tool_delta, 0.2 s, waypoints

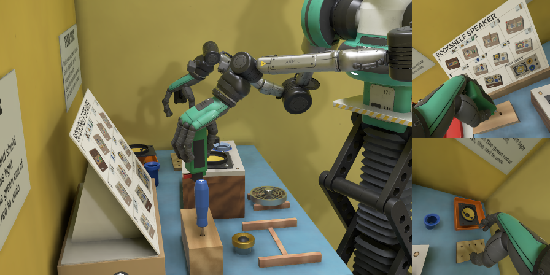R -91 398 1545, -1 100 0, -91 0 41, 60, tips 15 9 124, 24 84 125, 6 84 125, -10 40 66, -21 39 60. L -31 363 1056, -5 99 9, 96 2 27, 36, tips 16 -21 124, 22 -72 126, 4 -71 126, -13 -67 120, -28 -66 109. Base. Camera 593, 0 30 96, 100 2 0

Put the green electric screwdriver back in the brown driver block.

R500499501498500499499t500500500i500500500m500500500r500500500l501500499 L499500508500500500484t501462486i499521494m500510497r501506498l500500500 B500500500
